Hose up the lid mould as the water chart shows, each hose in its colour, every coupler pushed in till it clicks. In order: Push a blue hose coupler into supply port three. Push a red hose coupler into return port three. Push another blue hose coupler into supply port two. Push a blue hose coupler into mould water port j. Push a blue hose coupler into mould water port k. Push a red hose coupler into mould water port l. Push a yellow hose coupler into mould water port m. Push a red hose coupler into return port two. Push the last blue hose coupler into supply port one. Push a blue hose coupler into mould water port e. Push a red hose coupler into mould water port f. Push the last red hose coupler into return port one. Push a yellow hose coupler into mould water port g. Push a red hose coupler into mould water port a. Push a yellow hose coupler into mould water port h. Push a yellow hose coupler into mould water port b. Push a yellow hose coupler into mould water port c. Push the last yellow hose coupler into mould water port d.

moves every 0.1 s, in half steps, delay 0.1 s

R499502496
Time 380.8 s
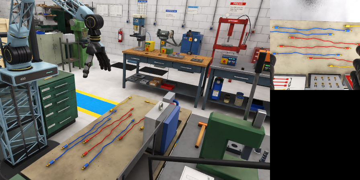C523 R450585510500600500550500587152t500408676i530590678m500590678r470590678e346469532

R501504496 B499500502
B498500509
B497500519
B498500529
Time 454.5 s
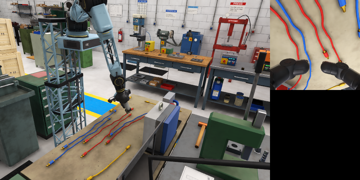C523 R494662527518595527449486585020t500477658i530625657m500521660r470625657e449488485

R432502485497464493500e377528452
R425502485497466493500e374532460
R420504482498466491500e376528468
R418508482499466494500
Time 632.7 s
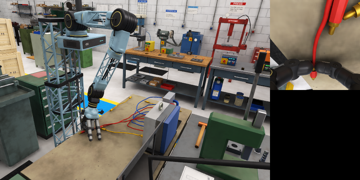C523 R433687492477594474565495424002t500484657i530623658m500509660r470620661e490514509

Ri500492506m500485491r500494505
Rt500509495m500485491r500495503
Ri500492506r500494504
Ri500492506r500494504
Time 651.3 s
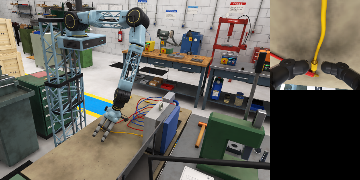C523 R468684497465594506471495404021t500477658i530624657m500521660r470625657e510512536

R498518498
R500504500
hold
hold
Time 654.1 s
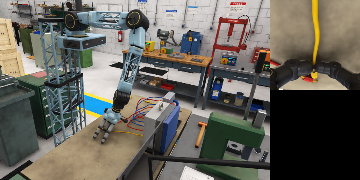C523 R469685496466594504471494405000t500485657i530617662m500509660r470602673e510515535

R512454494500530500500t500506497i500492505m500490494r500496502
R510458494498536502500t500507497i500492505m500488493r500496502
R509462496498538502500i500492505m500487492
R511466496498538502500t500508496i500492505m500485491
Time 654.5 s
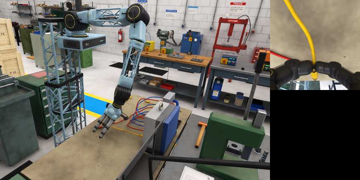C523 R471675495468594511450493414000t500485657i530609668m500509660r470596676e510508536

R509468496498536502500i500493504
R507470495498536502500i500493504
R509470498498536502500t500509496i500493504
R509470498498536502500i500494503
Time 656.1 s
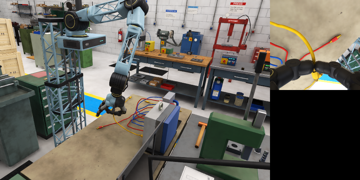C523 R480651493488594531402485509000t500486658i530594676m500509661r470595677e507493536

R516480500499536504500
R516480502502536502500
R516482502502536502500
R518484500499536504500
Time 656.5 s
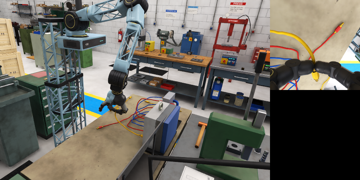C523 R483647494495594534408482536000t500486658i530594676m500509661r470595677e506490537

R520484500499536504500
R522484503502536502500
R522486503502536502500
R522488503501536504500
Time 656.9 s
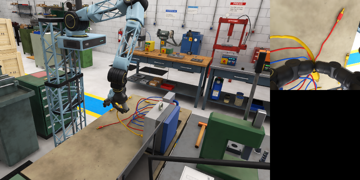C523 R488643494502594534422480560000t500486658i530594676m500508660r470595677e505487537

R524490503502536502500
R524492503502536502500
R522492503502536502500
R526494504502536502500
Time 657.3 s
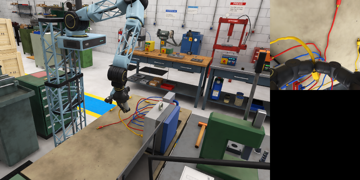C523 R493641495510594534442478579000t500486658i530594676m500508660r470595677e505485538

R528496504502536502500
R526498502502536502500
R527500500502536502500
R527504500502536502500
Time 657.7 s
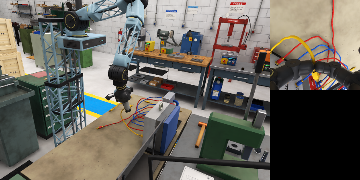C523 R499641495517593531467476591000t500486658i530594676m500508660r470595677e505484539

R527506500502536502500
R525510497502536500500
R525514497502536500500
R523518497504538501500
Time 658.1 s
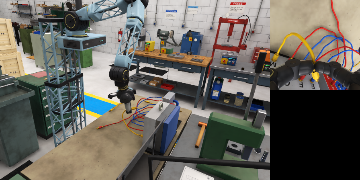C523 R505643495524593527493474596000t500486658i530594676m500508661r470595677e506484540

R522520495504536501500
R520524492502536500500m500484491
R520528492502536500500
R518530494502536500500e506522499
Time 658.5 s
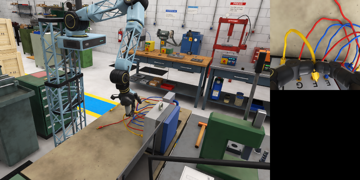C523 R511648493531593522520471593000t500486658i530594676m500508661r470595677e506486538

R518532492502536500500e506520499
R521536490502534500500m500484490
R521540488502530500500
R519540488500518500500
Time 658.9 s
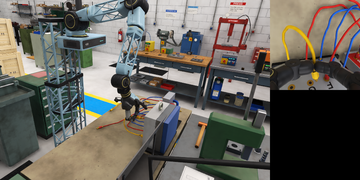C523 R515655491535592516544469584000t500486658i530594676m500508661r470595677e507491537

R519536488
R512522494t500510494
Rt500509495m500486492
R498500500t500508496m500488493r500499500
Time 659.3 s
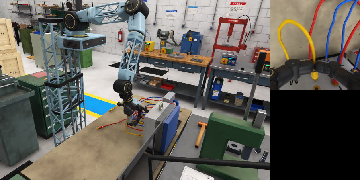C523 R518662489536592514549469582000t500485658i530594676m500508661r470595677e507498536

Rt500505497i500499501m500492495
hold
R507496497
R512494492i500501500
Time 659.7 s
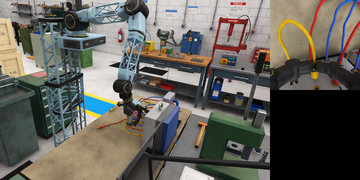C523 R518662489536592514549469582000t500485659i530594677m500508661r470594677e507498535

R514492491
R514494491500498500500
R514492491
R514494493
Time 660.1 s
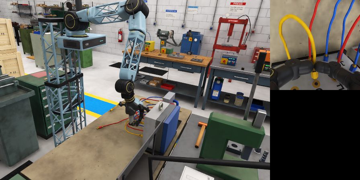C523 R522660487536592514548469582000t500485659i530595676m500508661r470594677e507497536

R512498494
R509502496
R509504498
R509504498
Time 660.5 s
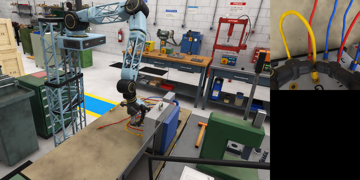C523 R524660486536592514548469582000t500485659i530595676m500508661r470594677e508497536

R507502497
R507502497
R506502499
R506500499
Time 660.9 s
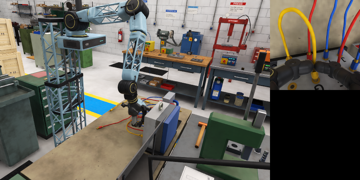C523 R526661486536592514548469582000t500485659i530595676m500508661r470594677e508498536

R506498499t500506497m500491495r500501500
Rt500507496m500489494
Rm500488493
Rt500508495m500487492
R504500499500498500500t500510494m500485490
R508498500500494500500m500484490
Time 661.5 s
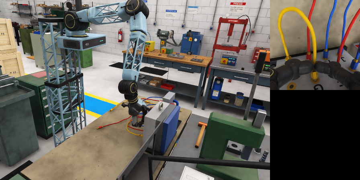C523 R526660486536592514548469582000t500485659i530595676m500508661r470595677e508498536

R513498499500492500500
R513498497500490500500
R515498495500488500500
R515496495500490500500
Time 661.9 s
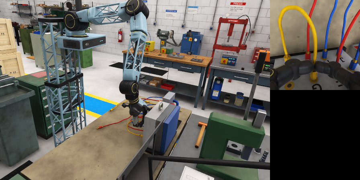C523 R527660486535592516544469584000t500485658i530595676m500508661r470595677e508499536

R518496494500492498500
R522496493
R525498489
R527498490
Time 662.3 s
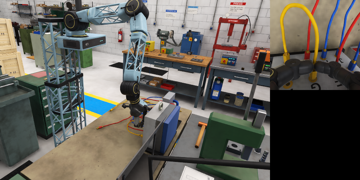C523 R528660485534592518539469586000t500485658i530595676m500509661r470595677e508500536

R523498489
hold
hold
R510496494
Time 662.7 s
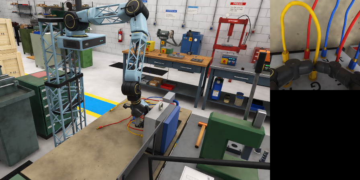C523 R529660485534592518539469586000t500485659i530595676m500509661r470595677e508501536

R502498500
R500498500t500506496i500507496m500490493r500508496
Rt500498498i500517491m500502497r500520488
Rt500492500i500521487m500511499r500521488
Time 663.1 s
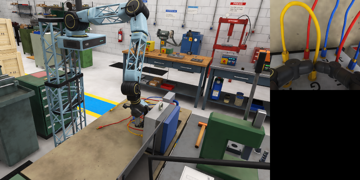C523 R529660485534592518539469587000t500485659i530596676m500509661r470596676e508500536

Rt500491500i500520487m500512499r500516489
R500500500t500492501i500514489m500511501r500514489
Rt500495500i500510492m500505501
Rt500499499
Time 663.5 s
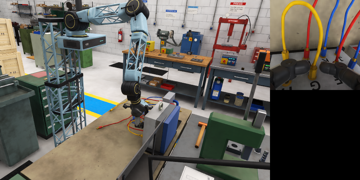C523 R529660485534592518539469587018t500478658i530620661m500519660r470617663e508500536

R498496502i500505496
R488474506t500501500i500503497
R477452513500502502500i500501499
R463446520498516502500
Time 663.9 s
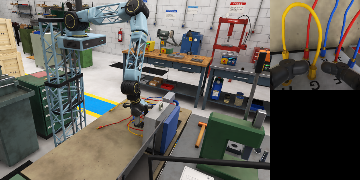C523 R528658486534592518539469587021t500477657i530624657m500521660r470624657e508498536

R454456524496528501500
R450472524496534501500
R448484521495536503500e499466522
R451490520495536503500e505476526
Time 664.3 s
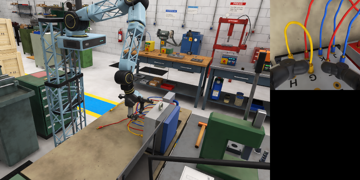C523 R519649490536593509554471579021t500477658i530625657m500521660r470624657e506485540

R454492521495536503500
R455496519495536503500
R455498517495536503500
R459498518495536503500
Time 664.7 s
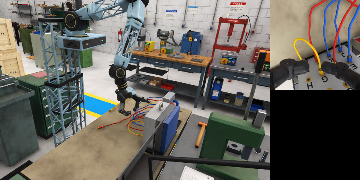C523 R508647494535593496575475562020t500477658i530625657m500521660r470624657e507481545

R461498518495536505500
R459498518495536505500
R459500518497536505500
R460502516497536505500e515504536
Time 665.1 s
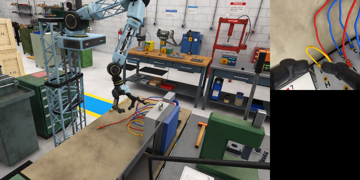C523 R499646498530594483589478539020t500477658i530625657m500521660r470624657e509479551

R460500516497536505500
R462500516497536505500
R462502516497536505500
R460504514497536505500
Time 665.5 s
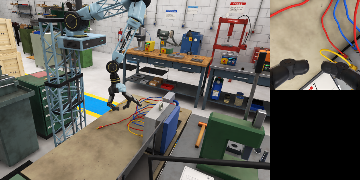C523 R490647501521594474597482513020t500477658i530625657m500521660r470624657e511479557

R460504514497536505500
R460504516497536505500
R459504518498536508500
R460506516498536508500
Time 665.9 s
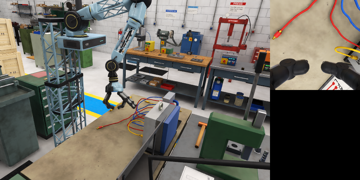C523 R481648504510594468598485486020t500477658i530625657m500521660r470624657e513480561

R460510514499536506500
R460514516501536506500
R460518516501536506500
R462528512501536506500
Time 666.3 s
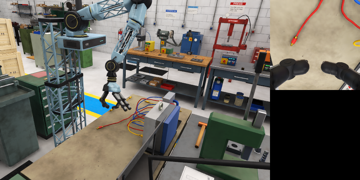C523 R471650508497594467591489459020t500477658i530625657m500521660r470624657e514481562

R467538509501536506500
R476550505501536506500
R484556500501534506500
R490562498501528504500
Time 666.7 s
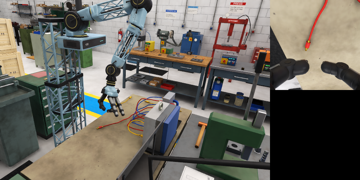C523 R464658510484594470576492436020t500477658i530625657m500521660r470624657e515488558

R495558497502520502500
R497536497502510500500
hold
R500498502500500500500
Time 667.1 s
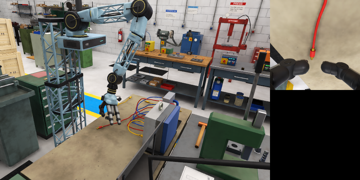C523 R462669510477594474565495424020t500477658i530625657m500521660r470624657e515498552

hold
R498504498
R492530492500502500500
R484556488
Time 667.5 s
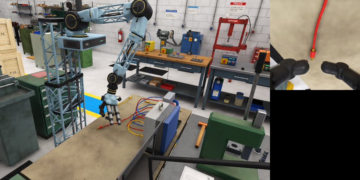C523 R462670510477594474565495424020t500477658i530625657m500521660r470624657e515498552

R484566488500502500500
R489560493m500499500
R494548499
R498534500
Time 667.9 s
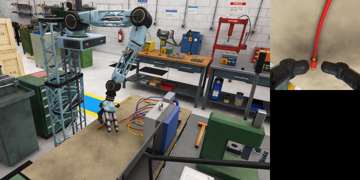C523 R459683508476594474564495423020t500477658i530625657m500521660r470624657e515512548

R500518500
hold
hold
R502502498
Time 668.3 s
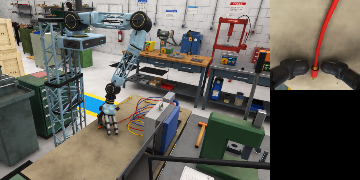C523 R459687508476594475564495423019t500478657i530625657m500520660r470624657e516516547

R504502499m500498500
Rt500504501m500495500
R504502499m500495500
Rm500495500
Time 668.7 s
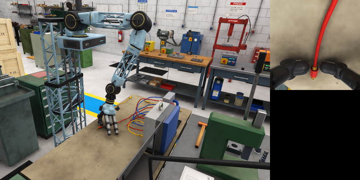C523 R459687508477594475564495423015t500479657i530625657m500518660r470624657e516516547

Rt500503501m500495500
Rt500503501m500495500
Rm500495500
Rt500503501m500495500
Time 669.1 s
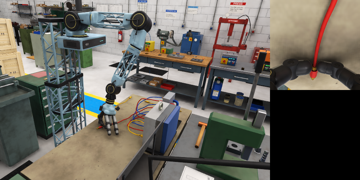C523 R459687508477594475564495423006t500483657i530625657m500512660r470624657e516516547

Rt500503501m500495500
R500502498t500501500m500497499
Rt500504498i500496503m500491495r500495504
Rt500508496i500493506m500486492r500493506
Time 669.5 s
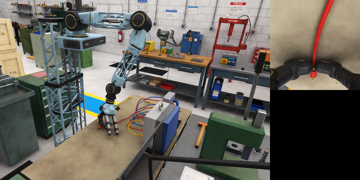C523 R460687507477594475564495423002t500484658i530625657m500510661r470624657e516516547

Rt500509496i500493506m500485491r500492506
Ri500492506r500492506
R500502500i500492506m500485491r500492506
Ri500492506r500492505
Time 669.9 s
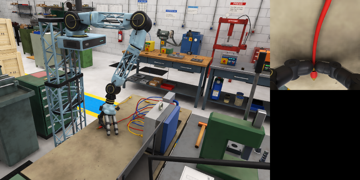C523 R460687507477594474564494423001t500485658i530621660m500509661r470615664e516516547

Rt500509495i500492506r500492505
R498498500r500492505
R498478502r500492505
R500454502502496500500i500492506r500492505
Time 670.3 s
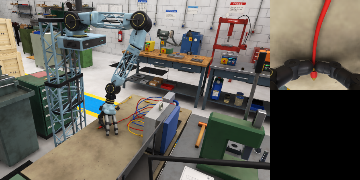C523 R460686507478594474564494423001t500485658i530617663m500509661r470606670e516516548

R502432500500484498500t500508496i500492505m500486492r500491504
R500420500498472498500t500507497i500492505m500488493r500493503e506436536
R502418500499464496500t500508496i500492505m500486492r500495502
R503422503499462496500t500509495i500492505m500485491
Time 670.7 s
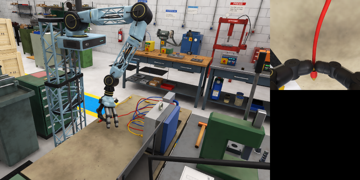C523 R460671507483594471575493434001t500485658i530607669m500509661r470596675e516504551

R502428500499464496500i500492505m500484490
R506434501499464496500t500510495i500492504
R514438503499464494500
R518442504499464494500
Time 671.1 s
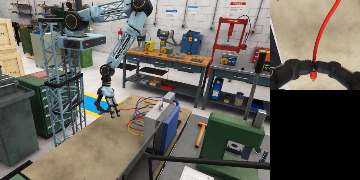C523 R461655508496594467590489457000t500485658i530598675m500508661r470595676e515492557

R524446503499462494500i500497501e496462526
R532452505499462494500e496464526
R539460507501464494500e493466521
R543468508501464494500e494470517
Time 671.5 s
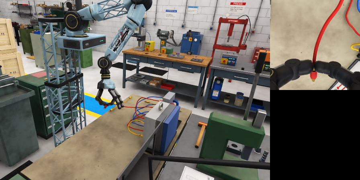C523 R468644509509594468598485485000t500485658i530594676m500508661r470595676e514482562

R547474508501464494500
R551480509503464495500
R554486508503462495500
R554490508503462495500
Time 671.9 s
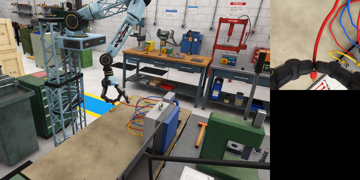C523 R479639511521594474598482512000t500485658i530594676m500508661r470595676e513476566

R553494510503464495500
R555496510503464495500
R557498511505464495500e497496497
R559500509505462495500
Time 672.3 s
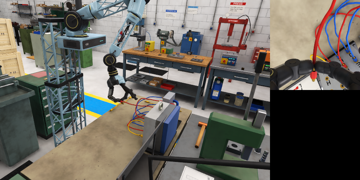C523 R491637513530594483590478538000t500485658i530594676m500508661r470595676e512473566

R559502509505462495500
R561502510505464495500
R564502508507464497500
R566504507507464497500
